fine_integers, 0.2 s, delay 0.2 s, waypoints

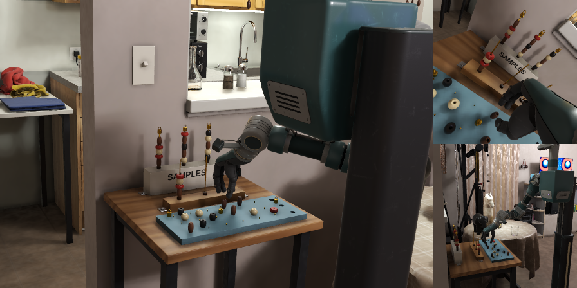R 515 -81 70, 5 -1 -100, 100 0 5, 24, tips 15 27 124, 24 65 125, 6 66 125, -10 40 66, -21 39 60. Base. Camera -636 640 574, 83 -49 -26, -50 -86 5
51489,-8089,6985,21966,21918,482,2399,1484,2679,12420,2379,6516,12541,637,6639,12536,-956,4010,6581,-2113,3871,5983,0,0,0

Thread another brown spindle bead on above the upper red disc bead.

51489,-8089,6185,21965,21916,484,1481,1512,3166,12340,2330,6221,12460,613,6260,12456,-1019,4009,6461,-2119,3935,5860,-3,4,-2
